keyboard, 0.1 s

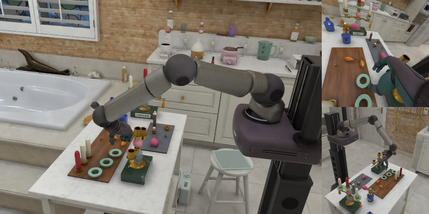R -158 680 1045, -20 95 24, 75 -1 66, 42, tips 15 18 124, 24 75 125, 6 76 125, -10 40 66, -21 39 59. Base. Camera 1602, 2 44 90, 100 -4 0

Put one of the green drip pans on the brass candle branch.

> f2 w1
